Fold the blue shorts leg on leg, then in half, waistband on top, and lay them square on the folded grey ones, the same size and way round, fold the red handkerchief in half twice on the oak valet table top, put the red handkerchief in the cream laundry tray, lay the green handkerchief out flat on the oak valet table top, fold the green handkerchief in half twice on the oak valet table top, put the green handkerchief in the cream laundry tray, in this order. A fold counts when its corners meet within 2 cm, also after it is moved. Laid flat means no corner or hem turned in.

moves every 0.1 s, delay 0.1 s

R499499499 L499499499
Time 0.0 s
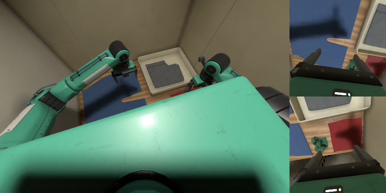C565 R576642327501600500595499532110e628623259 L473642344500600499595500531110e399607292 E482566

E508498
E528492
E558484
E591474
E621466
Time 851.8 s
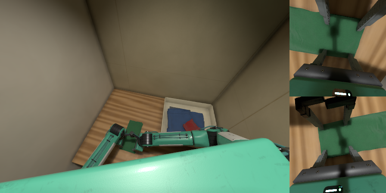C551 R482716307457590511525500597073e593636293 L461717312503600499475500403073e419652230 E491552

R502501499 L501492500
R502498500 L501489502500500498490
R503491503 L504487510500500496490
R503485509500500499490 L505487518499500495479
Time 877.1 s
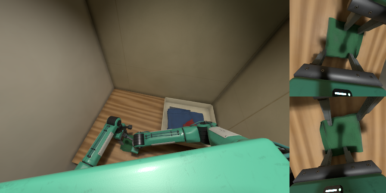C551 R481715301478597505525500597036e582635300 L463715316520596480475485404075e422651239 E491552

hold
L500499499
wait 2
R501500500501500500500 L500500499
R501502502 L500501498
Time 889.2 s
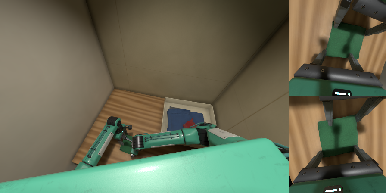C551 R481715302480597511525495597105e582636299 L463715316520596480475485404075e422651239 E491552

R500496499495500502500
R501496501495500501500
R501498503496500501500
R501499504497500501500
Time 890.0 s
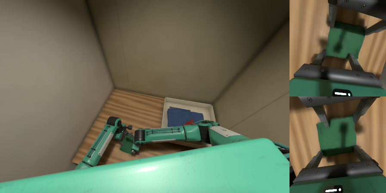C551 R482715304476597501525505597105e584634301 L463715315520596480475485404075e422651239 E491552

R500501501
hold
hold
hold
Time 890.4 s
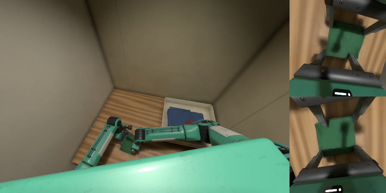C551 R482715304477597500525506597105e583634301 L463715315520596480475485404075e422651239 E491552

hold
R500500499
R500501499
hold
R500501499
R500502499
hold
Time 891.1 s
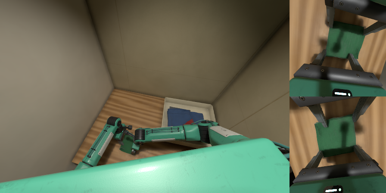C551 R482716304477597500525506597105e583635301 L463715315520596480475485404075e422651239 E491552

R500501499
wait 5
R500502499
hold
R500501499
hold
hold
R500500499501500503500 L501500498502500497500
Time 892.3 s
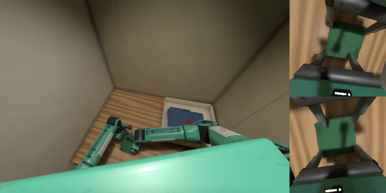C551 R482716304477597500525506597105e583635301 L463715316520596480475485404075e422651239 E491552

R500498498504500504500 L502499497504500495500
R499496497505500503500 L502498492506500496500
R497496497505500501500 L503497487507500497500
R496497497504500499500 L502498484507500498500
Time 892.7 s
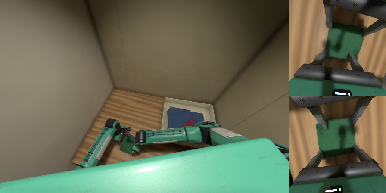C551 R481715304473596506525500597105e585635298 L464715313525596488475494403075e420652232 E491552

R496499496504500499500 L499499485506500499500
R497500498504500499500 L497501490503500499500
R499501499503500499500 L495503495
R500502500502500500500 L493503499
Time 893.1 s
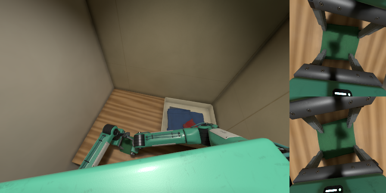C551 R480715303475596511525495597105e583637298 L463715309527596493475500403075e417651226 E491552

R500502499502500500500 L492502501
R500501499 L493501501
R500501499 L495501501
L497501500
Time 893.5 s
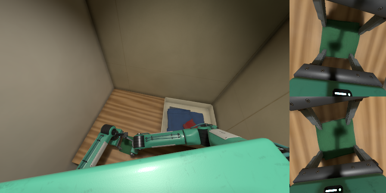C551 R480715303475596513525494597105e583637297 L460716309527596493475500403075e416651226 E491552

L499500500
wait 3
R502501499 L502500499
R503501500 L502501499
R504501500 L502501499
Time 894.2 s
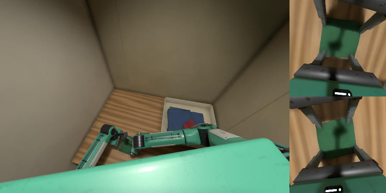C551 R480715303475596512525494597105e583637297 L459716309527596493475500403075e416651226 E491552

R504501500
R504501500 L501501498
R503501501
R503501501
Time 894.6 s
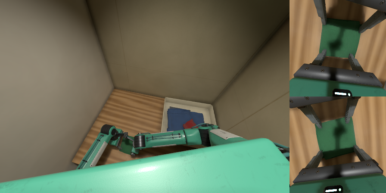C551 R481715303475596512525494597105e584637297 L460717309527596493475500403075e416651226 E491552

hold
hold
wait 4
R502498500499500499500 L501501499
R502495500498500498500
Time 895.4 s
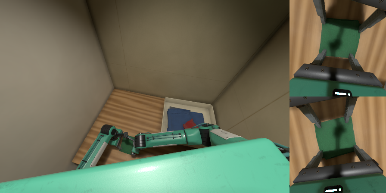C551 R482715303475596512525494597105e585636298 L460717309527596493475500403075e416651226 E491552

R500493498
R498493494499500499500
R498495490499500500500
R498497489498500501500
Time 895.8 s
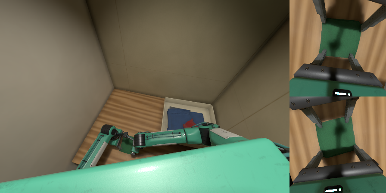C551 R482713303477597510525496597105e584636298 L460717309527596493475500403075e416651226 E491552

R498500491496500501500
R499501495495500501500
R499502498494500502500
R501502499495500502500
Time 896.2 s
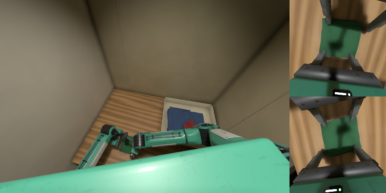C551 R481713299475597504525502597105e584636298 L460717310527596493475500403075e416651226 E491552

R501502501496500501500
R501501502497500501500
R501500503497500501500
R502500504
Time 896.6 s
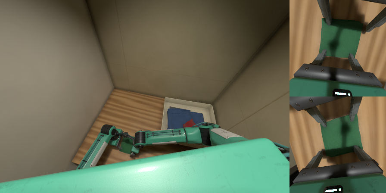C551 R481714300473596499525508597105e585636298 L460717309527596493475500403075e416651226 E491552

R502500504499500500500
R502500503499500500500
R501500502
hold
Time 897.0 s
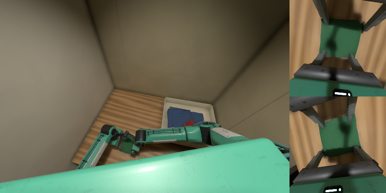C551 R481714302473596497525510596105e585635299 L460717309527596493475500403075e416651226 E491552

hold
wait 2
R500501499
R500502499
R500502499
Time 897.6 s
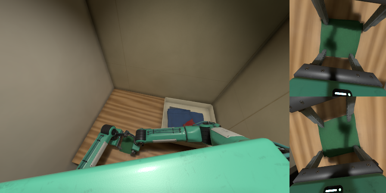C551 R481715302473596497525510596105e585635299 L460717309527596493475500403075e416651226 E491552

R500502499
hold
R500502499
hold
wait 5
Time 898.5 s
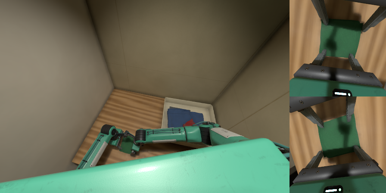C551 R481715302473596498525509596105e585635299 L460717310527596493475500403075e416651226 E491552

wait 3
R500502498
hold
hold
R500502499
hold
hold
R500496498 L500495498
R500491498499499500500 L499488499
R500489499502496498500 L494481503
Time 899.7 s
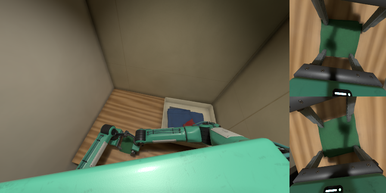C551 R481714302473596497525510596105e585635299 L460715309527596493475500403075e416651226 E491552

R499491499505493496467 L489478508500500500485
R498494499505491495500 L484479512500498500500
R498496499504492495500 L483482514500495500500
R499497499502493497500 L485484515500490500500
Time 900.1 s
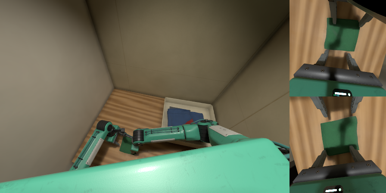C551 R481711302479598500515503599072e583634302 L455707313527596493477500403060e412650228 E491552

R499497500501494498500 L487484516500487500500
R499497499500494499500 L488484517500486500500e506501507
R499497499500494499500 L488485518500486500500e507502509
R499497500500493499500 L489487518500486501500e507501511
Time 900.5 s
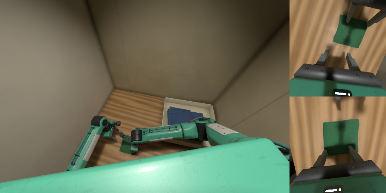C551 R480710302481598500506501600072e580633304 L449701320528596498495500400060e413650230 E491552

R499497500500493499500 L489488519500486501500e506501512
R500498500500494499500 L490489520500486500500
R500499499500495499500 L491491521500486500500
R500499499500495499500 L493493519500488500500
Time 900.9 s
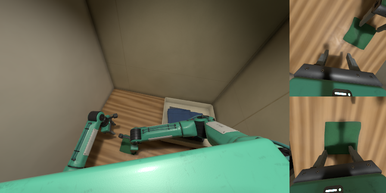C551 R480709302483599498496501600072e579631307 L444696330527596504518499402060e416651236 E491552

R500499500500495499500 L495495517500489501500
R501499500500496499500 L496497514500491501500
R501499499500497499500 L498498510500494500500
L499498505501497500500
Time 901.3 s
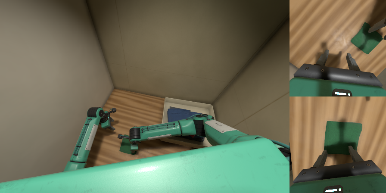C551 R480709302485599497490501599072e578630308 L442694336526596507531499405060e418651240 E491552

hold
hold
R499499500500496500500 L501499499500500500500
R499498502501492499500
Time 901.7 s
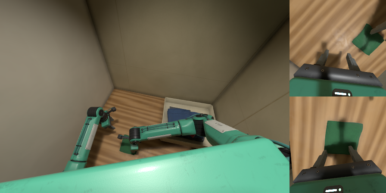C551 R479709302485599497488502599072e577630308 L442694337526596508532500405060e418651240 E491552

R498498503501488499500
R497498503501485499500
R497498503501483498500 L500499499
R497498503501483498500
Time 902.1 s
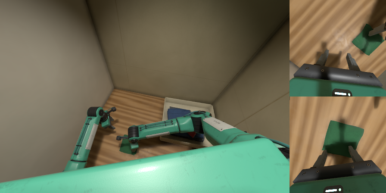C551 R478708303488599496468500595072e574627312 L442694337526596508532500405060e418651240 E491552

R497499503501483498500e488489513
R497499504501482499500
R497499504501482498500
R497499504502482498500
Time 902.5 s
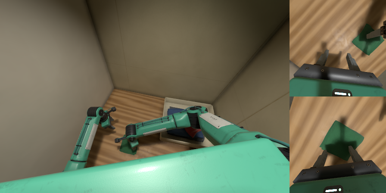C551 R477708305491599494447500585072e570624316 L442694337526596508532500405060e418651240 E491552

R497499503502482498500
R497499504501482499500
R497500504501483499500
R495500505502482499500
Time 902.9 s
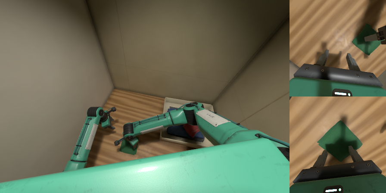C551 R475708307495600495425500566072e564620320 L442694337526596508532500405060e418651240 E491552

R496501505502482499500
R496501505501482499500
R496501505501483499500
R497503504502483499500
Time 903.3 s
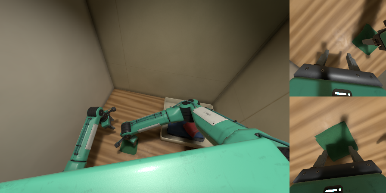C551 R473709309498600496410500544072e559617322 L442694337526596508532500405060e418651240 E491552

R498504503502482499500
R499505502501483499500
R500508501501488500500
R500510499501494500500
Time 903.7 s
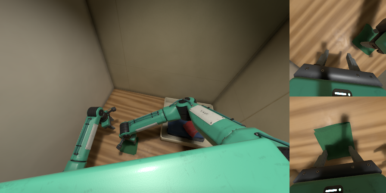C551 R472712310499600498403500523072e556616323 L442694337526596508532500405060e418651240 E491552

R501511499e494502498
R500508499
R501504500
hold
